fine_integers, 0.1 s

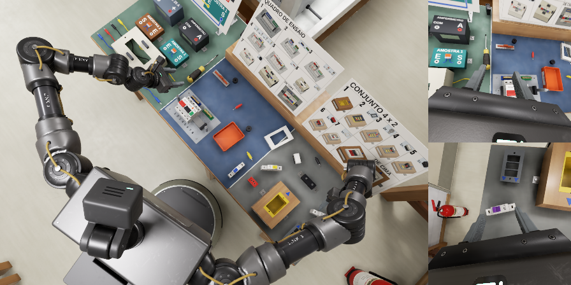R 456 -536 967, -50 -6 -87, -11 99 0, 64. L 564 286 1059, 64 -30 -71, -43 -90 0, 58. Base. Camera 218 -131 2184, 17 12 -98, 55 -83 0
45648,-53572,96701,1483,-26156,436,6424,56404,28566,105854,26892,-6013,11132,5765,0,0,0

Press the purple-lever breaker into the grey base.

45670,-53522,96639,1518,-26179,457,6424,56370,28559,105843,26889,-6015,11137,5765,0,-1,0
